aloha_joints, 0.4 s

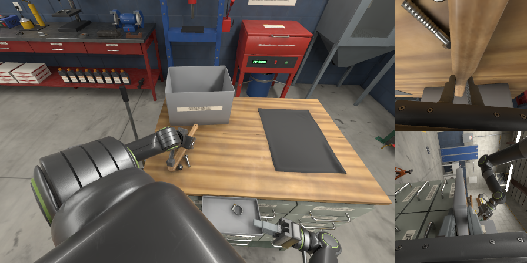R joints 17 -10 58 75 -110 -17, 367 59 983, -50 86 -1, 0 1 100, 20. L joints -17 46 124 13 -68 49, 411 464 1037, 61 29 -74, -43 90 0, 19. Torso joints 907. Camera 108 63 1619, 46 51 -73, 74 -67 0
[-0.304, 0.797, 2.157, 0.229, -1.180, 0.856, 0.17, 0.301, -0.170, 1.004, 1.304, -1.917, -0.288, 0.18, 0.907]

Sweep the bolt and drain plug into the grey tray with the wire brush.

[-0.164, 0.524, 2.174, 0.064, -1.381, 0.717, 0.00, 0.301, -0.171, 1.001, 1.308, -1.918, -0.290, 0.00, 0.907]
